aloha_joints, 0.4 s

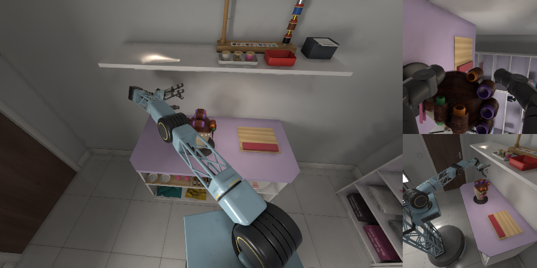R joints -27 82 11 21 108 -111 -59, 906 215 296, 4 -93 -37, -11 -37 92, 70, tips 0 -48 176, 30 125 157, 0 45 178, -30 125 157. Torso joints 547. Base. Camera 18 192 937, 66 -10 -74, -15 -99 0
[-0.478, 1.426, 0.199, 0.371, 1.886, -1.941, -1.025, 0.46, 0.000, -0.048, 0.176, 0.030, 0.125, 0.157, 0.000, 0.045, 0.178, -0.030, 0.125, 0.157, 0.547, 0.000, 0.000, 0.000]

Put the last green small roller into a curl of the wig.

done
